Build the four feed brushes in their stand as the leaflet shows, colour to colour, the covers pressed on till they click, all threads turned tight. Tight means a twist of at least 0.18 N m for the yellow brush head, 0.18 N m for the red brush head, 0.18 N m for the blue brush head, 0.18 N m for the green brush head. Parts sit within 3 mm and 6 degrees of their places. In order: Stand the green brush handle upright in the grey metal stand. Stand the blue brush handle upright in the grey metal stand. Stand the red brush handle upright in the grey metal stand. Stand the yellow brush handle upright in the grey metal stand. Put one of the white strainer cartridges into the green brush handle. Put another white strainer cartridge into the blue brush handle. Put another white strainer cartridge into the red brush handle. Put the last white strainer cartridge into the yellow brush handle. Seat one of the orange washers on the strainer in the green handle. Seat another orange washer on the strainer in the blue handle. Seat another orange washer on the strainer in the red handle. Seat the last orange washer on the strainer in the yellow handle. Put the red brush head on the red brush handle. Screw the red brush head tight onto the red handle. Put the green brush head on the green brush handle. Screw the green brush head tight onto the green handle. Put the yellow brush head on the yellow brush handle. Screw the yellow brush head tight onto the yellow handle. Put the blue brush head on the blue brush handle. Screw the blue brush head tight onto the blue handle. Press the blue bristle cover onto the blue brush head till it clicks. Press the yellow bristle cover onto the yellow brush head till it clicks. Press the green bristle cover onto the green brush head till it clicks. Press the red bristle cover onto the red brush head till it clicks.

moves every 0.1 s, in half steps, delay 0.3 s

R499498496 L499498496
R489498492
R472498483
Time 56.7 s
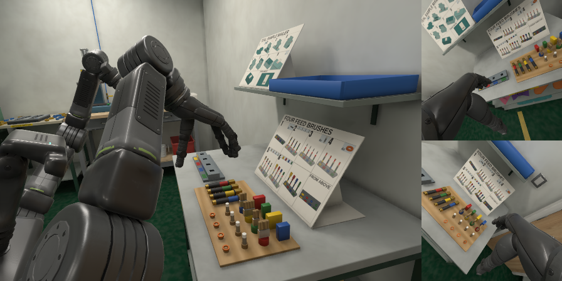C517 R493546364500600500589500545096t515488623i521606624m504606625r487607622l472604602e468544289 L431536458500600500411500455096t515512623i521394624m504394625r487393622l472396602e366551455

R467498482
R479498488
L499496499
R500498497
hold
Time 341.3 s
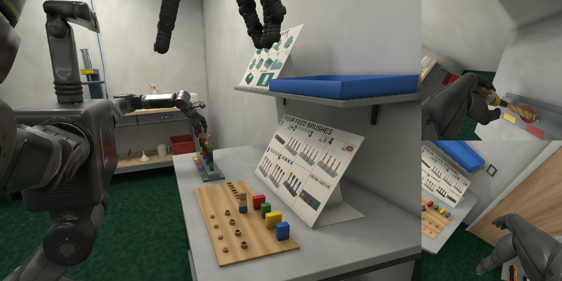C517 R500494316500600500598500520096t515488623i521606624m504606625r487607622l472604602e449510279 L482580548500600499455500411038t515480624i523427625m506427625r490460566l479461560e393531542

L500498500500380503500e603470469
L499498499500380503500
L500498500499380501500e582492468
L500500500499392501500t500496500i500504500m500504500e566492470
L500498500500420500500i500505500e549486475
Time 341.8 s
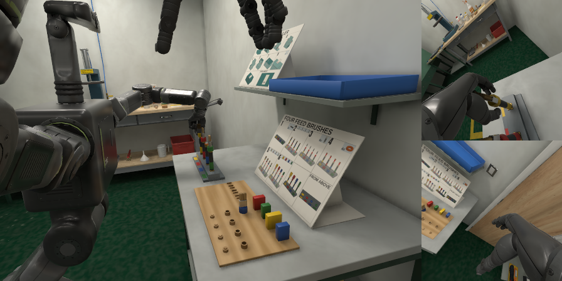C517 R500494316500600500598500520096t515488623i521606624m504606625r487607622l472604602e449510279 L482581548501600500550500413038t515480624i523427625m506427625r490460566l479461560e418522538

L499496499500450500500t500496500i500505500m500504500
L497496500500478500500t500497500i500505500m500504500
Lt500497500i500505500m500504500
Lt500497500i500505500m500504500
Lt500502500i500500499m500504500
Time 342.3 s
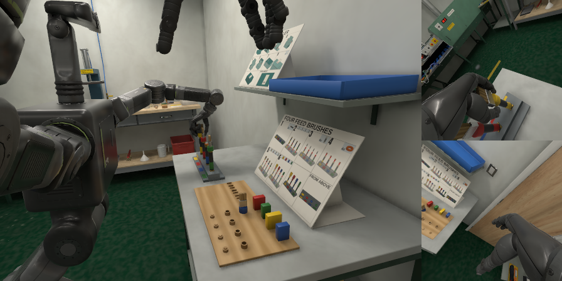C517 R500494316500600500598500520096t515488623i521606624m504606625r487607622l472604602e449510279 L483581548500600500597500474030t515476624i523431625m506431625r490460566l479461560e432520531

Lm500502500
Lt500494499i500504499l500500499
Lt501488498i500506499m500502499r500500497l500500497
Lt500492499i500504500m500501499
Lt501493499i499505499m500502499r500500497l501500497
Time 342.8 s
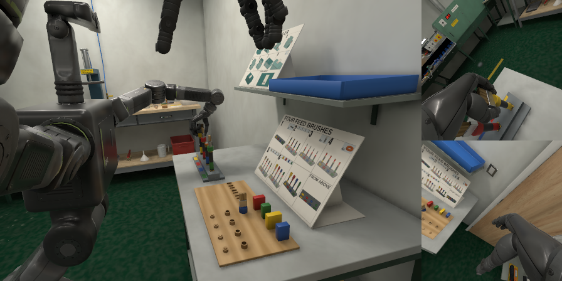C517 R500494316500600500598500520096t515488623i521606624m504606625r487607622l472604602e449510279 L482580548500600500597500477027t515477624i523434625m506436625r490460566l479461560e433520531

L497500500t501492499i499506499m500503499r500500497l501499498
Lt501491498i499507498m500504498l501499498
Lr500500497l500500498
Lt501490498m500504499l500500498
Lr500499497l500500498
Lt501489497i499507498m500504499l500499498
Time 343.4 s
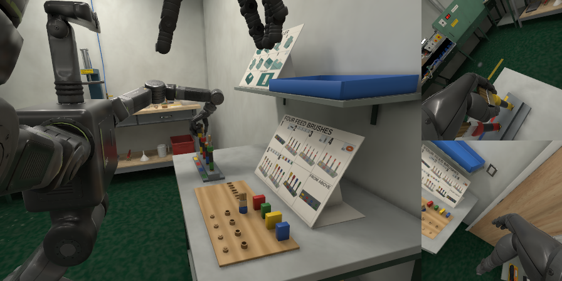C517 R500494316500600500598500520096t515488623i521606624m504606625r487607622l472604602e449510279 L482581548500600500597500477023t515474624i524435625m506435625r490460561l479460555e432520531

L499498501500512500500t501485496i498509498m500506498r500499498l500499498
L500498500500528500500t502484496r500499498
L500498500500558500500t501484496i498510498m500507498l500499499e472484509
L500498500499588499500i499511497r499499499
L497498500499606499500t501483495m500507497r499498499
L497500500499612499500t501481495i498512496m500508497e425498528
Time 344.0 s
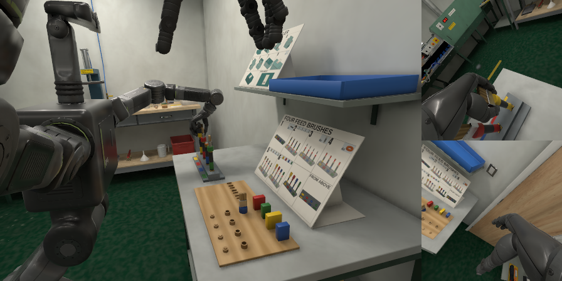C517 R500494316500600500598500520096t515488623i521606624m504606625r487607622l472604602e449510279 L482581549499600500595501470023t515473624i524435625m506436625r490459557l478459552e431520532

L500500500501612499500
L501500499500612500500e410530529
L500500497499614499500
L497500500499612499500
L497498500499612499500
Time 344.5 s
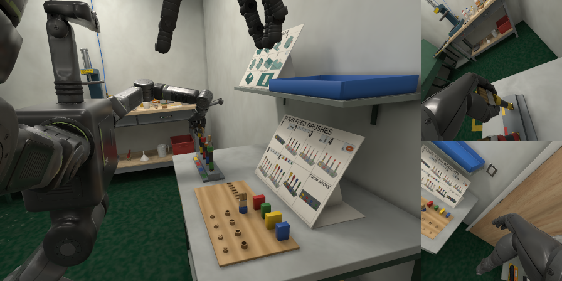C517 R500494316500600500598500520096t515488623i521606624m504606625r487607622l472604602e449510279 L482581549500600500541500409022t515473624i524436625m506436625r490457556l478458551e416518537

L500498500500612500500
L500500500500612500500
L500500500499608499500
L497500500497606500500
L500498500497600500500
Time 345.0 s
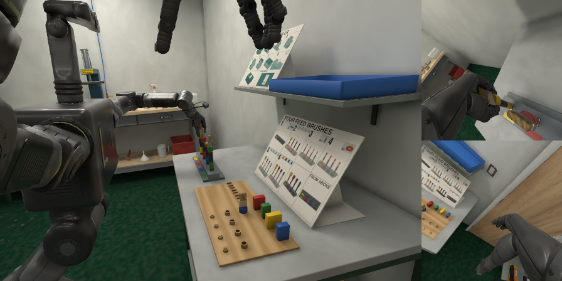C517 R500494316500600500598500520096t515488623i521606624m504606625r487607622l472604602e449510279 L482581549500600500449500414022t515473624i524436625m506436625r490457556l478458551e392531542

L500498500497598500500
L500500500497596500500
L500500500497594500500
L500500500499598501500
L500500500499600501500
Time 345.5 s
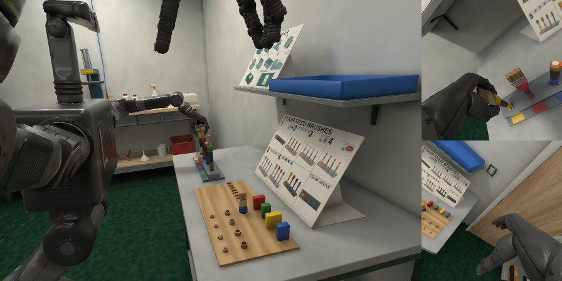C517 R500494316500600500598500520096t515488623i521606624m504606625r487607622l472604602e449510279 L482581548500600501401500484022t515473624i524436625m506436625r490457556l478458551e381538540

L500498500499606501500e588460502
L501498501499610501500
L501498501501612501500
L501500499501614501500
L501498499501614501500
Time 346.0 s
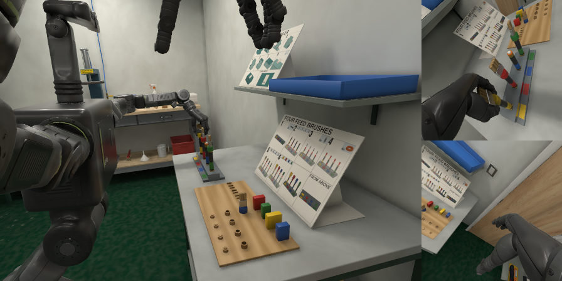C517 R500494316500600500598500520096t515488623i521606624m504606625r487607622l472604602e449510279 L482581548500600500422500562022t515473624i524436625m506436625r490457556l478458551e393532542

L500498500501614501500
L500498500501614501500e607494459
L500500500501610501500t500484496i499511497m500506498e591488458
L500498500501580501500t500493499i499504499m500503499
Lt500501500i500499500m500499500
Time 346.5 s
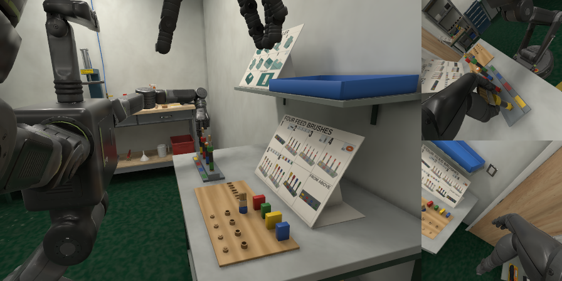C517 R500494316500600500598500520096t515488623i521606624m504606625r487607622l472604602e449510279 L482581549501600500505500600022t515473624i524436625m506436625r490457556l478458551e421527537

L497498503503510500500t500501500
Lt500501500i500498500m500498500
Lt500501500i500498500m500498500
Lt500504500i500495500m500495500
Lt500506500i500494500m500493500r500501502l500500503
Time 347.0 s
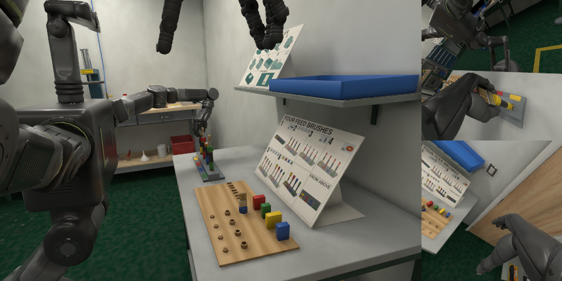C517 R500494316500600500598500520096t515488623i521606624m504606625r487607622l472604602e449510279 L482581548500600499556501583026t515475625i524434626m506435625r490457556l478458551e434526532

Lt500504500m500495500r500502506l501502505
Lt500501500r500501504l501503506
L499498499500496500500r500502506l500501503
L499500499500466500500r500501505l500500502
L500500500500426500500r500502503l500500502e451496522
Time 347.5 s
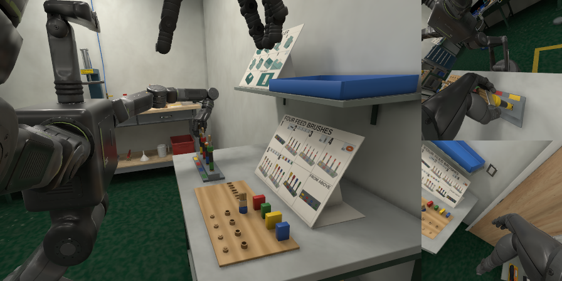C517 R500494316500600500598500520096t515488623i521606624m504606625r487607622l472604602e449510279 L482581549500600500556500583038t515480625i524428626m506427625r490458558l478459554e433526532

L499500501500396500500r500500502
L497496500500388500500
L497496500499386499500l501500501
L499496499499386499500
L499498499499386499500
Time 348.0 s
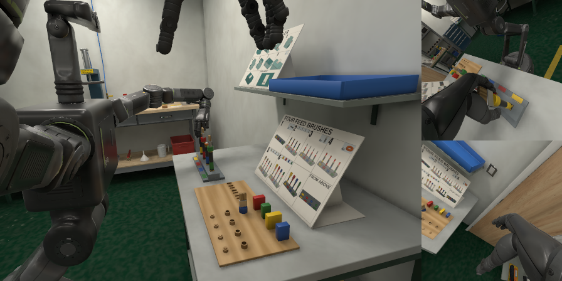C517 R500494316500600500598500520096t515488623i521606624m504606625r487607622l472604602e449510279 L483581549500600501519499598038t515480625i524427626m506427625r490460565l478460558e426525535

L499496499501388499500l500501500
L499496499501390499500
L501496499500394497500
L503498497500398497500
L503498497500402497500
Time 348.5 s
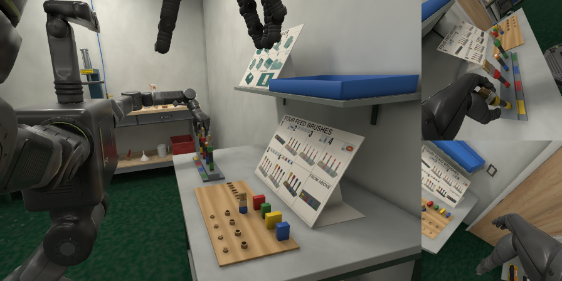C517 R500494316500600500598500520096t515488623i521606624m504606625r487607622l472604602e449510279 L482581549499600500431499572038t515480625i524427626m506427625r490460566l479461559e397530542

L501498499501404499500
L501498499500404500500
L501498499500402500500
L503498500500398500500
L503498500500394500500
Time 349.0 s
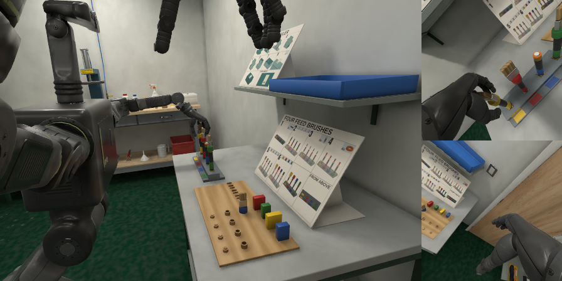C517 R500494316500600500598500520096t515488623i521606624m504606625r487607622l472604602e449510279 L482581549499600500400499496038t515480625i524427626m506427625r490460566l478461559e381537540

Re501500501 L503500500500392500500e567464506
L503500500500388500500
L501496504501386501500
L501500501500386503500e607450490
L500500500500386503500
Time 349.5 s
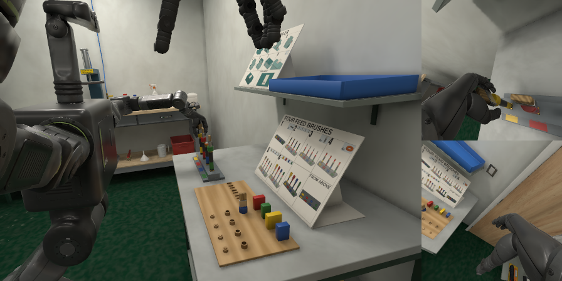C517 R500494316500600500598500520096t515488623i521606624m504606625r487607622l472604602e449510279 L482581548500600499438499422038t515480625i524427626m506427625r490460566l478461559e388534541

L500500500500386503500
L500500500500386503500e599478473
L500498500500386503500
L499498499500388503500
L499498499499390501500t500498500i500502500m500501500e569492470
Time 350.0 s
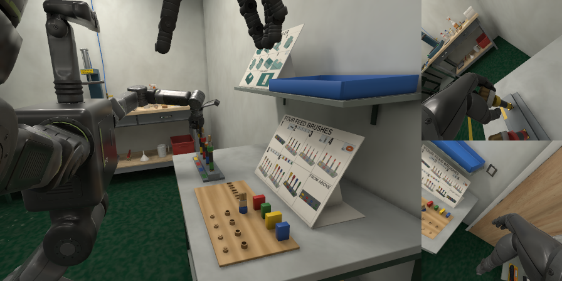C517 R500494316500600500598500520096t515488623i521606624m504606625r487607622l472604602e449510279 L482581549501600500527499404038t515480625i524427626m506427625r490460566l478461559e411524539

L499498499499410501500t500495500i500506500m500505500e555484473
L499496501500434500500t500495500e538480478
L499498501500466500500t500495500i500506500m500505500
Lt500495500i500506500m500505500
Lt499496500i500506500m500505500
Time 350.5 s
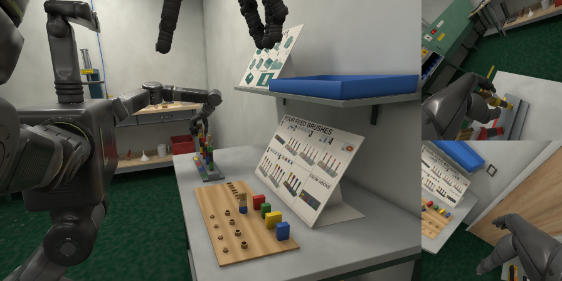C517 R500494316500600500598500520096t515488623i521606624m504606625r487607622l472604602e449510279 L482581548500600500593500463034t515478625i524429626m506429625r490460566l478461559e430521533

L499498499500500500500t499500500i500501500m500502500
Lt500492498i499504499m500502499
L500500500t501484495i499507497m500505497r500500497l501499498
Lt502478493i498510496m500509496
L499500501500506500500t502480494i498510497r500500497l501499497
L497498500500520500500i498511497r500500497
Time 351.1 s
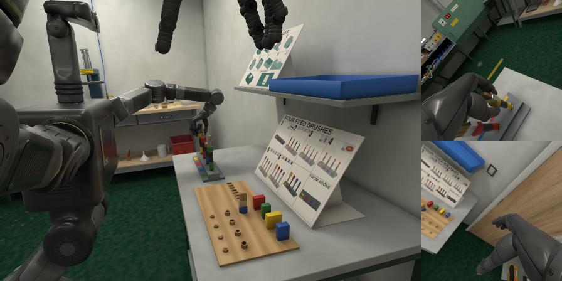C517 R500494316500600500598500520096t515488623i521606624m504606625r487607622l472604602e449510279 L482581548500600500597500477024t515474625i524436626m506435626r490460566l478461559e432520531

L497498500500542500500l500500498
L497500500500574500500r500500497l500500498
L499500501500598500500e446488520
L499500501500610500500r500499497l500499498
L499500499500612500500
